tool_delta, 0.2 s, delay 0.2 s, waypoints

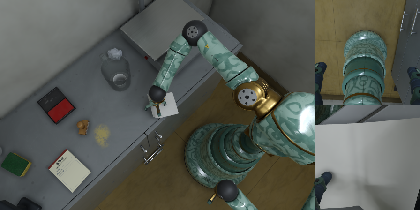R -6 1004 308, -6 100 -2, -96 -6 -28, 74, tips 0 -44 96, 0 41 97. L 231 989 -32, 0 100 0, -69 0 72, 83, tips 0 50 96, 0 -49 97. Camera 1015, 0 95 30, 100 0 0

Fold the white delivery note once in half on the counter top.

R499493500493500500486t500506500i500492500 L501500500500500500500
